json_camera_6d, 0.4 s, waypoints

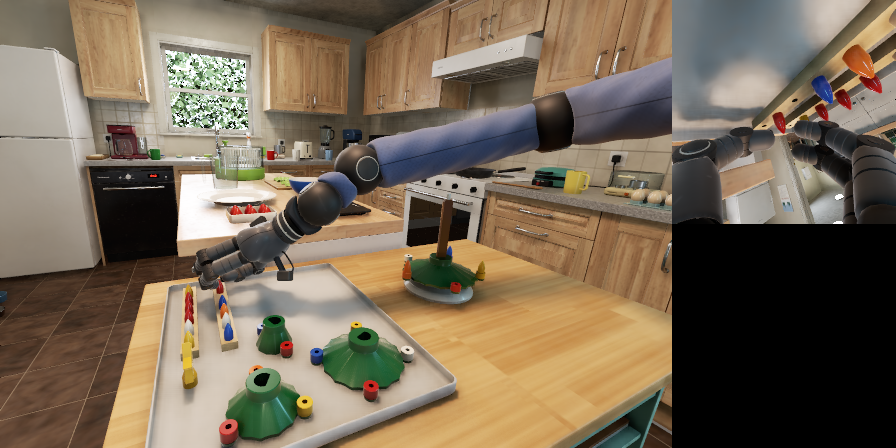R -237 109 617, -79 54 27, -41 -14 -90, 20, tips 0 -22 158, 15 21 160, -15 21 160. Base. Camera 318, 3 -96 -26
{"arm": {"position": [-0.237, 0.109, 0.617], "rotation": [0.453, 0.827, -0.333, -0.407, -0.141, -0.903], "gripper": 0.020, "thumb": [0.000, -0.022, 0.158], "index": [0.015, 0.021, 0.160], "middle": [-0.015, 0.021, 0.160]}, "base": [0.000, 0.000, 0.000]}

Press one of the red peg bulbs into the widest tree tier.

{"arm": {"position": [-0.237, 0.077, 0.609], "rotation": [0.517, 0.742, -0.426, -0.510, -0.133, -0.850], "gripper": 0.020, "thumb": [0.000, -0.021, 0.158], "index": [0.015, 0.021, 0.160], "middle": [-0.015, 0.020, 0.160]}, "base": [0.000, 0.000, 0.000]}
